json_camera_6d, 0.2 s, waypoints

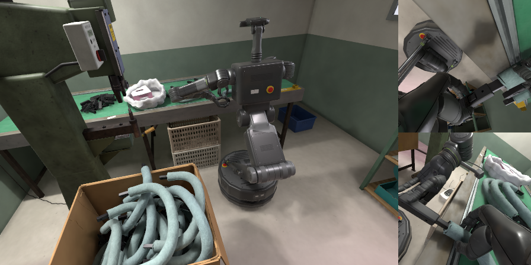R 222 -338 1728, 10 89 45, -98 15 -9, 25, tips 15 23 124, 21 62 124, 4 63 124, -12 65 121, -28 88 110. L 240 -269 1612, 98 -17 8, -12 -90 -42, 22, tips 16 -27 125, 22 -63 126, 5 -64 125, -13 -57 122, -28 -59 109. Base. Camera 1494, -7 -82 -57
{"right": {"position": [0.222, -0.338, 1.728], "rotation": [0.144, 0.433, -0.890, -0.985, 0.153, -0.085], "gripper": 0.025, "thumb": [0.015, 0.023, 0.124], "index": [0.021, 0.062, 0.124], "middle": [0.004, 0.063, 0.124], "ring": [-0.012, 0.065, 0.121], "little": [-0.028, 0.088, 0.110]}, "left": {"position": [0.240, -0.269, 1.612], "rotation": [-0.140, -0.405, 0.904, -0.124, -0.898, -0.421], "gripper": 0.022, "thumb": [0.016, -0.027, 0.125], "index": [0.022, -0.063, 0.126], "middle": [0.005, -0.064, 0.125], "ring": [-0.013, -0.057, 0.122], "little": [-0.028, -0.059, 0.109]}, "base": [0.000, 0.000, 0.000]}

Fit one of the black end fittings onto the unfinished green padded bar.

{"right": {"position": [0.222, -0.337, 1.727], "rotation": [0.143, 0.432, -0.890, -0.985, 0.154, -0.083], "gripper": 0.010, "thumb": [0.016, 0.048, 0.116], "index": [0.020, 0.049, 0.120], "middle": [0.004, 0.057, 0.123], "ring": [-0.012, 0.061, 0.120], "little": [-0.028, 0.089, 0.110]}, "left": {"position": [0.240, -0.273, 1.619], "rotation": [-0.149, -0.401, 0.904, -0.127, -0.899, -0.419], "gripper": 0.007, "thumb": [0.019, -0.054, 0.115], "index": [0.020, -0.043, 0.118], "middle": [0.004, -0.057, 0.122], "ring": [-0.012, -0.057, 0.122], "little": [-0.028, -0.060, 0.109]}, "base": [0.000, 0.000, 0.000]}
